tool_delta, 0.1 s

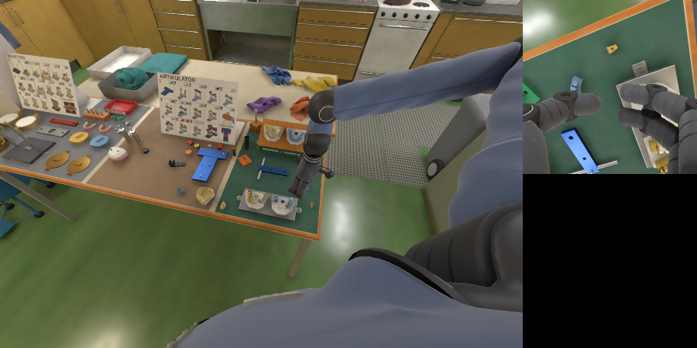R 163 695 466, -1 100 0, -61 -1 -79, 20, tips 0 -22 158, 15 20 160, -15 20 160. Base. Head -20 52. Camera 775, 0 79 61, 100 0 0

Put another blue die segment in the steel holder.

R501491499500500458501t500500500i500500500m500500500 B500500500
